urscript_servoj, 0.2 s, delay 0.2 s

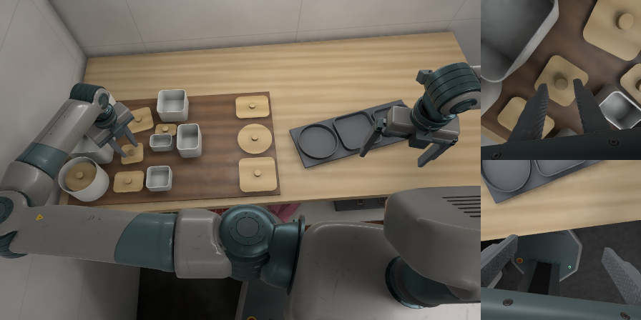R joints 99 24 -76 133 -72 97 -69, 382 -59 224, 0 0 -100, 0 -100 0, 128. L joints 75 103 -86 103 91 -79 64, 340 695 54, -1 -1 -100, 89 -45 0, 38. Torso joints 697. Base. Camera -28 209 922, 42 13 -90, 22 -97 -4
servoj([1.7226, 0.4134, -1.3228, 2.3148, -1.2579, 1.6995, -1.2025]) # right
rq_move(0) # right
servoj([1.3154, 1.7987, -1.5081, 1.8055, 1.5868, -1.3788, 1.1134]) # left
rq_move(178) # left
set_torso([0.697])
set_base([0.000, 0.000, 0.0000])

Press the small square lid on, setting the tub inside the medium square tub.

servoj([1.7226, 0.4140, -1.3226, 2.3142, -1.2574, 1.6999, -1.2033]) # right
servoj([1.3254, 1.7951, -1.5414, 1.8034, 1.5784, -1.3512, 1.1137]) # left
